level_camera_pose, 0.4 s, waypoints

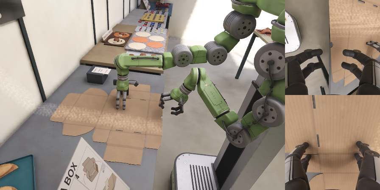R -74 681 891, 0 100 0, -7 0 -100, 124, tips 19 -70 146, 18 70 147, -18 71 147, -18 -71 147. L 175 647 784, -45 89 7, -88 -45 13, 46, tips 18 31 130, 18 -31 131, -18 -31 131, -18 31 131. Base. Camera 697, 4 58 81, 100 -7 0
R482670473500600500493500400124t500500500i500500500m500500500r500500500 L544662446455589507412455513046t500500500i500500500m500500500r500500500 B500500500

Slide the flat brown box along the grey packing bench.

R487672476500600500490500401125t499499500m500499500 Lt500501500i500499500m500499500
